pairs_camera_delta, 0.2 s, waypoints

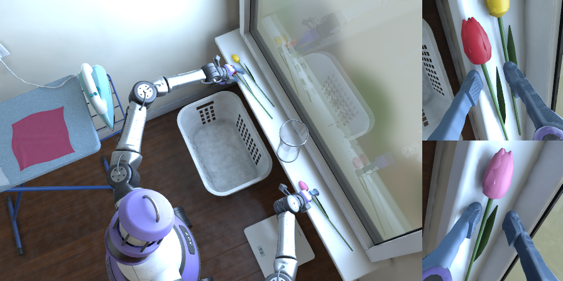R 407 225 1550, 63 -8 77, 57 -63 -53, 31. L 126 -306 1784, 62 -10 78, 56 -64 -53, 31. Camera 1578, -7 -37 -93

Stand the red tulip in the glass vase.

R: position x=-1 y=+1 z=+2 grip=-10 | L: position x=+0 y=+2 z=+1 grip=-10
